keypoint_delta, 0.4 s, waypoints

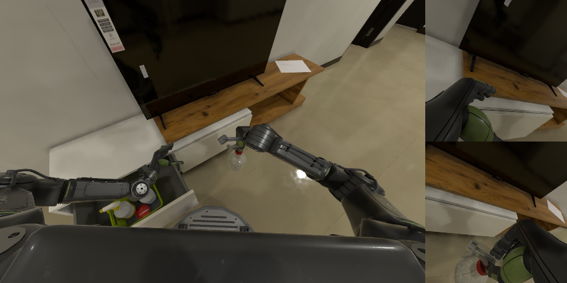R 113 525 340, 0 100 0, -4 0 100, 14, tips 13 27 125, 17 55 126, 4 56 126, -12 56 121, -28 50 110. L -178 599 341, 79 35 51, 54 0 -84, 96, tips 15 10 123, 21 -104 125, 4 -105 125, -12 -105 122, -28 -103 103. Base. Camera 1138, 0 82 57, 100 0 0

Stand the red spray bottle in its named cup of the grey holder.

R498499500500500513502500485t502524492i503481492m500495498r500499500l500500500 L498500500t500500500i501499500m500500500r500500500l500500500 B474553583
